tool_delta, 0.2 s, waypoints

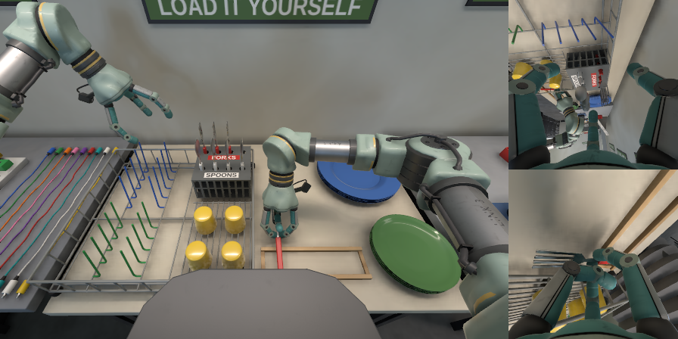R 64 538 281, -1 90 -43, 3 -43 -90, 13, tips 0 24 109, 9 3 144, -9 3 144. L -277 321 487, 42 90 8, -42 11 90, 109, tips 0 63 146, 54 -31 147, -54 -31 146. Base. Head 0 46. Camera 1330, 0 72 69, 100 0 0

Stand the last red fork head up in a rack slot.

R495500449516498481487t500500500i493499497m507499496 L500500500500500500501t500500500i500500500m500500500 B500500500
